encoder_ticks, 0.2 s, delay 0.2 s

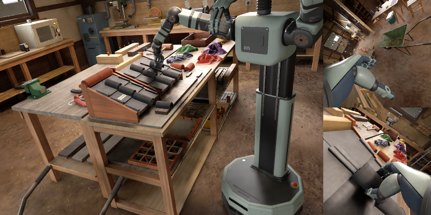R joints 129 48 -54 80 18 -19 92, 166 -773 984, 16 -30 -94, -90 -43 -1, 43, tips 12 12 105, 17 68 105, 3 68 105, -10 67 102. L joints 158 15 53 81 67 -34 -27, 519 118 1353, 0 0 -100, -100 0 0, 81, tips 13 10 103, 18 -89 104, 3 -89 105, -11 -90 102. Torso joints 812. Base. Camera 1214 681 1516, -52 -73 -44, -77 63 -14
3514,2592,1439,2962,2248,1833,3091,43,12,12,105,17,68,105,3,68,105,-10,67,102,3844,2217,2657,2970,2812,1667,1745,81,13,10,103,18,-89,104,3,-89,105,-11,-90,102,812,0,0,2048

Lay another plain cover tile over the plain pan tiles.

3495,2597,1452,2968,2251,1859,3093,28,14,54,89,17,43,99,4,54,102,-10,60,101,3844,2217,2657,2970,2812,1667,1745,81,13,10,103,18,-89,104,3,-89,105,-11,-90,102,812,0,0,2048
